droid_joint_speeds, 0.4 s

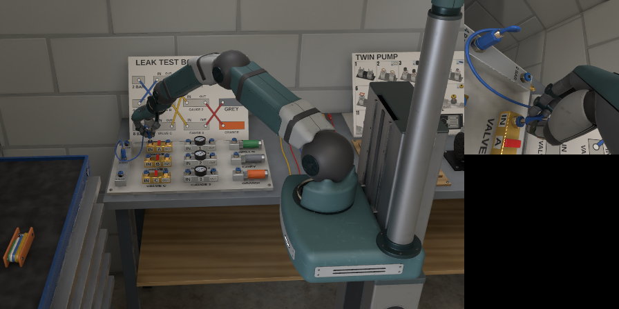R joints 54 67 58 13 -33, 507 -625 884, -17 -33 -93, 88 -47 0, 6, tips 15 37 124, 24 56 125, 7 59 125. Torso joints 673. Base. Camera 335 1037 1797, -5 -85 -52, -100 6 0

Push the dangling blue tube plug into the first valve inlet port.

[0.01, 0.06, -0.10, 0.04, 0.00, 1.00, 0.000, 0.000, 0.000, 0.000, 0.000, 0.000, 0.000, 0.000, 0.000, 0.000, 0.000, 0.000, 0.000]
